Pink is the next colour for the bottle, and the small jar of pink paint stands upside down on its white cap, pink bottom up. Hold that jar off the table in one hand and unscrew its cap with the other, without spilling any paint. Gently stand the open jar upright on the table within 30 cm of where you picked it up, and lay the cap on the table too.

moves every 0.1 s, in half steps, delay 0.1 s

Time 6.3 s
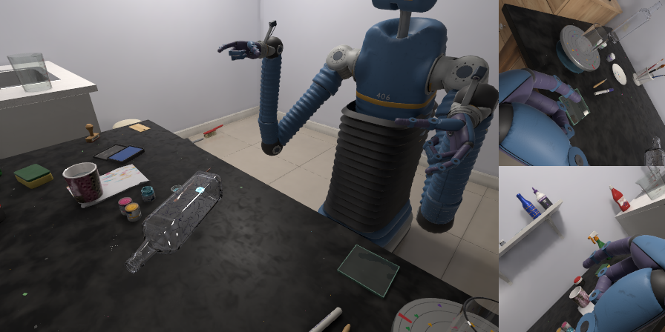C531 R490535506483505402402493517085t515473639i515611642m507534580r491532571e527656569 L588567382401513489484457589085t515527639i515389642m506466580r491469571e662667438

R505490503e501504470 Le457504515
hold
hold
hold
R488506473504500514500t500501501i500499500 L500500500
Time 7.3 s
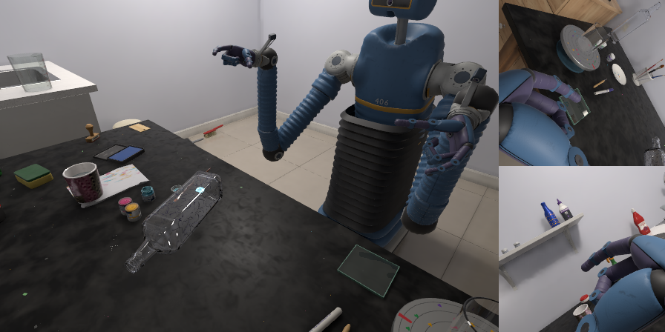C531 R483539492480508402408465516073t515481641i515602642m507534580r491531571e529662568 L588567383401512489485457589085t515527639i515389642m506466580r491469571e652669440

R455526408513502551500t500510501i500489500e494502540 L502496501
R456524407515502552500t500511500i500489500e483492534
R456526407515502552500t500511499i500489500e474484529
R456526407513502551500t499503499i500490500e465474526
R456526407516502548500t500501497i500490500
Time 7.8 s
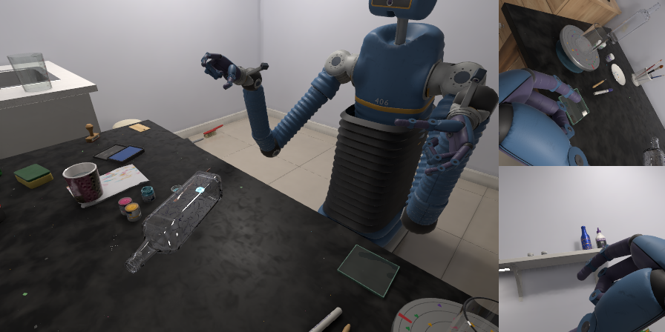C531 R470547467474511404434425509049t515495645i515585642m507534580r491531571e525661578 L588567383401512489485457589085t515527639i515389642m506466580r491468571e652669440

R456522407523500545500t500504499i500495500
R457520405533498539500t500507501i500495500
R458518408541498532500t500510502i500496500
R458514412548498525500t500511501
R457514416551500519500t500502500i500496499m500500499r500500499e414358502
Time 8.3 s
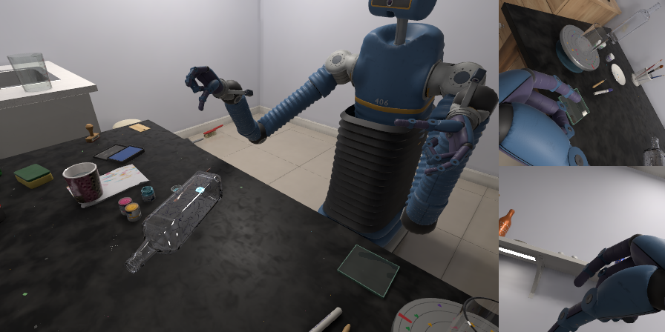C531 R458554441468523408467406487037t515502643i515574642m507535580r491531571e506641585 L588567383401512489485458589085t515527639i515389642m506466580r491468571e652669440

R459512417552500518500t499502500i500495499m500499497r500500496e437376469
R463514415555500517500t499502500i500501500m500499500r500500499e448374454
R464512413555500517500t499502500i500501500r500500501e452364448 L503498499
R463508415553500516500t500505501i500499500m500499499r500501500 L504496500
R463514415553500516500t500503500i500501500m500499501r500500501
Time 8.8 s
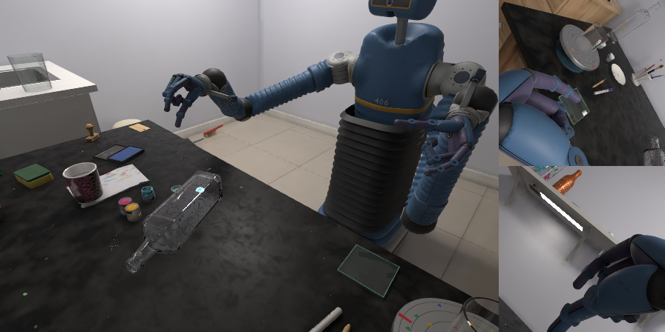C531 R447561419461557428483418445031t515507644i515571642m506535580r491531569e488606577 L587567383401512489485458589085t515527639i515389642m506466580r491468571e652669440

R464512413554500519500i500499500m500499500
R463516415554500519500t499502500i500502501m500499501
R464524418553500516500
R461542430550500517500t499501500
R460560445548500518500
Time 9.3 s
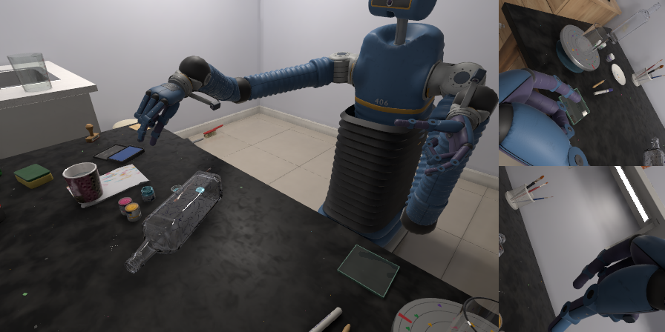C531 R436569397451578461493452413029t516509644i515572642m506535580r492531570e488577552 L588567383401512489485457589085t515527639i515389642m506466580r491469571e652669440

R458578469539500513500
R463582488529500509500e528498442
R469576501523500508500e522508462
R476556502517500507500e520510465 L501494503
R488532500e515508474
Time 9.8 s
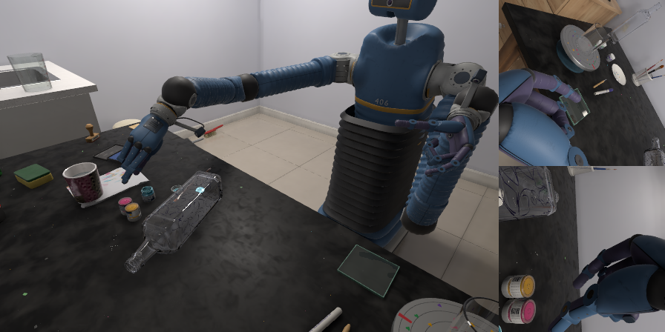C531 R425589391443581487497482402029t516509644i515572643m506535580r491531570e495571534 L588567382401512489485457589085t515527639i515389642m506466580r491468571e652669440

R497510501503502502500e511504485
hold
R503496504500500500500
R501498503
R495508502
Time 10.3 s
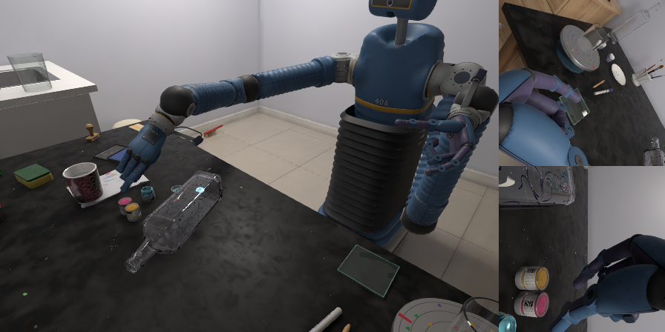C531 R423594391441580491497486401029t516509644i515572643m506535580r491531570e496572532 L588567383401512489485457589085t515527639i515389642m506466580r491469571e652669440

R490522501 L502498501
R487536502
R483542502
R486538501
R490528501
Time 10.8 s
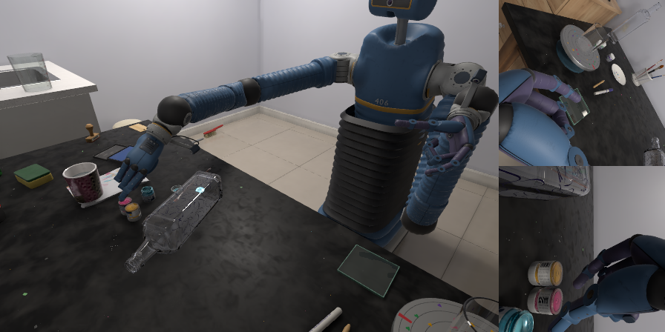C531 R420602391441580491497486401029t516509644i515572643m506535580r491531570e497575531 L588567382401512489485457589085t515527639i515389642m506466580r491468571e652669440

R495522502
R497516501
R499508502
R499500502
hold
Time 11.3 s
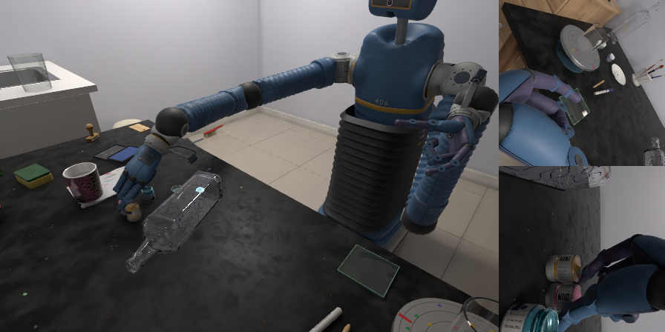C531 R418608391441580490497486401029t516509644i515572643m506535580r491531570e498578530 L588567382401512489485457589085t515527639i515389642m506466580r491468571e652669440

Rt499504500i500496500
Rt499505500i500494499
Rt499505500
Rt499505500i500495500
Rt499501500i500499500
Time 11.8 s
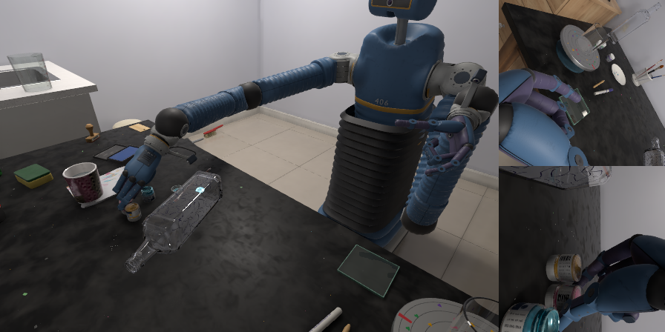C531 R417608391441580490497486401023t516513644i515567642m506536580r491531570e498578530 L588567382401512489485457589085t515527639i515389642m506466580r491469571e652669440

Rt499510501i501490497m500499499r500500498
Rt500521501i502481493m501500496r500500496
Rt500529500i502476490
Ri503476491m500500496r500500496
Rt499517500i502480494m500500496r500501496
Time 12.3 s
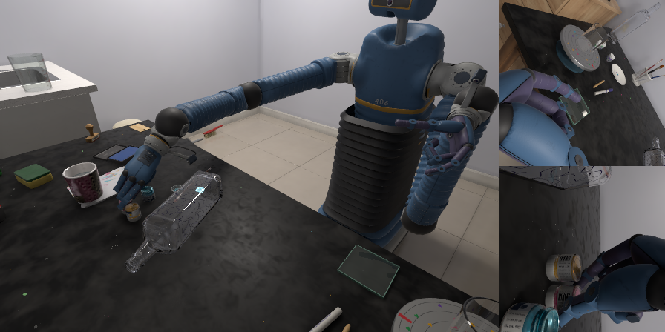C531 R417608391441580490497486401017t516519645i514565642m507537578r492532566e498578530 L588567382401512489485457589085t515527639i515389642m506466580r491468571e652669440

Rt499507500i502487497
Rt499506500i501486496m500500496r500501497
Rr500501497
Rt499508500m501500496r500501497
hold
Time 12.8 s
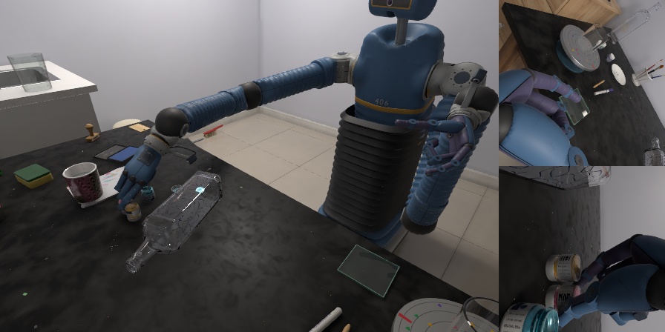C531 R417608391441580490497486401018t516518645i515566642m506537574r491533561e498578530 L588567382401512489485457589085t515527639i515389642m506466580r491469571e652669440

Ri501487496m501500496r500501498
hold
R504494505r499502498
R504492505m500500496
hold
hold
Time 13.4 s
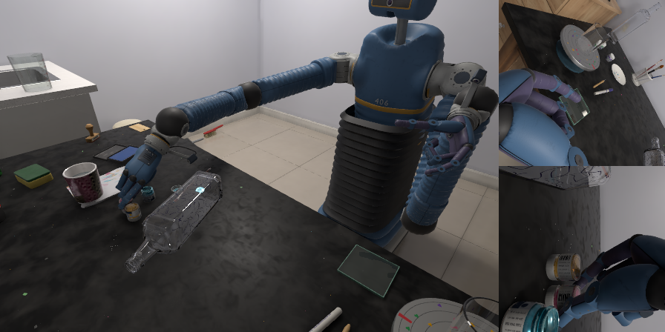C531 R418608391441580490497486401019t516518645i515565642m507538570r491536557e498578531 L588567382401512489485457589085t515527639i515389642m506466580r491468571e652669440

hold
Rm500500497
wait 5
R506466501 L489488503490510497500t500497501i500504500e536500477
R510434503498500499500 L476480505481522496500t500494502i500507500e563494453
R526412510492500486500t499511500i502486495m501499498 L468474505473530494500t500490502i500510500e557488452
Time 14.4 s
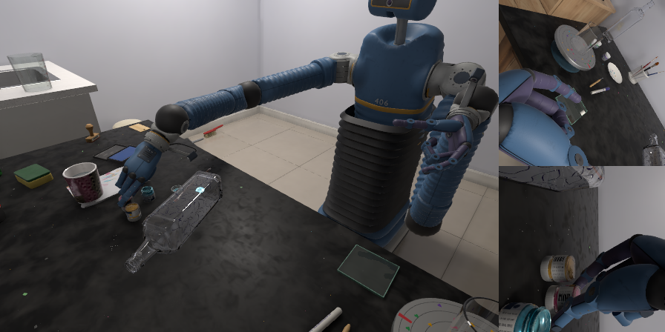C531 R418604391441580490497486401019t516518645i515565642m506538568r490536557e497577531 L586566383401513493488462592082t515526639i515392642m506466580r491468571e655668437

R544416520483498470500t499509500i501487496 L459472507469536494500t500489502i500510500e537484459
R552420529476498457500t499511500i501486495 L454468509466540495500t500490503i500510500
R558432532473500450500t499514500i501484494e481510542 L451468509464540494500t500490501i500510500
R559440533472500448500t499517500i502481493e483520543 L451466509465540492500t500489500i500511500
R560442532470500447500t500520500i503479492e486530541 L454464509465540492500t500489498i500511500
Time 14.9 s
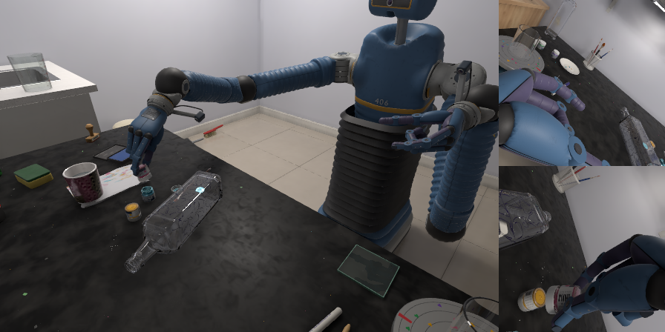C531 R432584396470592474490470405019t516518645i514565642m507538567r490536557e492574540 L574559386405522521519490598056t515508644i515408642m506466580r491468571e664662424

R559450531470500447500t500523500i503476491e488540537 L452466508464540494500i500511500
R557452530470500447500t500525499i504474489e492544535 L451466509466542495500t500497500i500505500
R558458528471500445500e496550532 L450466511466542495500i500505500
R558458528470498447500i503473489e499554530 L450462511464540494500i500504500
R556464527470498447500i501474489 L450464511464540494500t500495499i500504500
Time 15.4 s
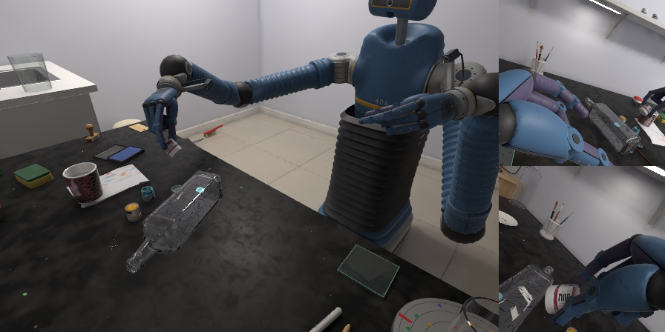C531 R450572402513585450471455416017t516520645i517565642m507538567r490536557e488583553 L562552390419538545554517582044t515502643i515421642m506466580r491468571e664649410

R554468526470500447500 L450462511464540494500t500496500
R556472522470500447500 L449464513467540493500t500495501
R555474520470500447500 L449464513467540493500t500495501
R554478519470498447500e518576517 L451464514464540494500i500504500r500500499
R554482519470498447500 L450464515464538494500i500505499m501500497r500500497
